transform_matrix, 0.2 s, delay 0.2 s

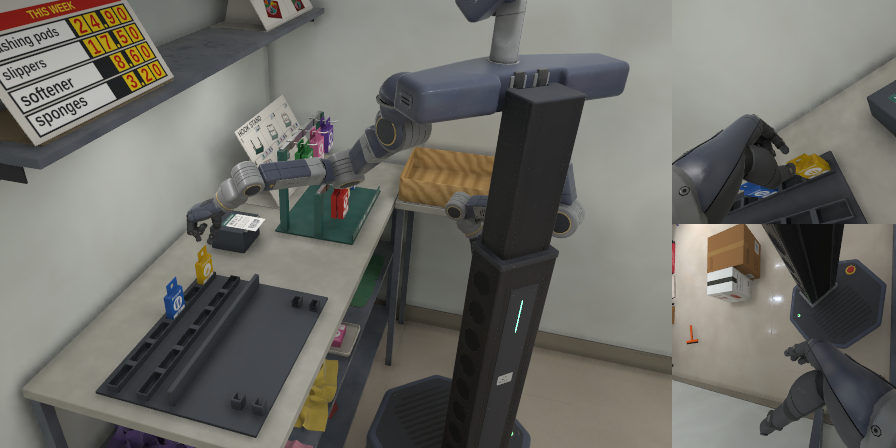R 147 -228 -22, -10 -90 -43, -49 42 -76, 96, tips 15 -12 123, 21 106 124, 4 106 125, -13 107 122, -28 104 102. L 320 650 155, 4 12 -99, -55 -83 -12, 6, tips 15 -32 125, 16 -62 125, 7 -44 74, -10 -41 66, -22 -39 59. Base. Camera -966 815 944, 79 -33 -51, -38 -92 1
right matrix: -0.863 -0.494 -0.102 0.147 -0.135 0.421 -0.897 -0.228 0.486 -0.761 -0.430 -0.022; gripper: 0.096; thumb: 0.015 -0.012 0.123; index: 0.021 0.106 0.124; middle: 0.004 0.106 0.125; ring: -0.013 0.107 0.122; little: -0.028 0.104 0.102
left matrix: 0.834 -0.550 0.042 0.320 -0.551 -0.826 0.117 0.650 -0.030 -0.120 -0.992 0.155; gripper: 0.006; thumb: 0.015 -0.032 0.125; index: 0.016 -0.062 0.125; middle: 0.007 -0.044 0.074; ring: -0.010 -0.041 0.066; little: -0.022 -0.039 0.059
base: 0.000 0.000 0.000

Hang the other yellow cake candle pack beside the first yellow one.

right matrix: -0.863 -0.495 -0.101 0.147 -0.136 0.421 -0.897 -0.228 0.486 -0.760 -0.430 -0.022
left matrix: 0.834 -0.547 0.068 0.312 -0.551 -0.828 0.100 0.670 0.001 -0.121 -0.993 0.149; middle: 0.006 -0.044 0.074; ring: -0.010 -0.041 0.065
